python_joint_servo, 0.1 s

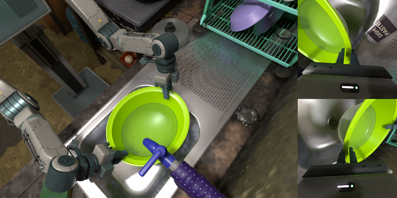R joints 54 -2 55 34 -91 6, 814 -92 978, 22 59 -78, -10 81 58, 12. L joints 48 1 71 16 -101 21, 779 195 971, 28 -26 -92, -22 92 -33, 17. Torso joints 776. Camera 969 -55 1593, -34 27 -90, 74 66 -8
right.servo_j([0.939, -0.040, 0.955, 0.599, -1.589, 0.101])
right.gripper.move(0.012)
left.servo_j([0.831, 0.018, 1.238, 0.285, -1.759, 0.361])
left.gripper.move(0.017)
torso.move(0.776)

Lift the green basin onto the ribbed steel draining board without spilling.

right.servo_j([0.928, -0.093, 1.060, 0.647, -1.616, 0.231])
right.gripper.move(0.000)
left.servo_j([0.898, 0.118, 1.226, 0.388, -1.810, 0.328])
left.gripper.move(0.000)
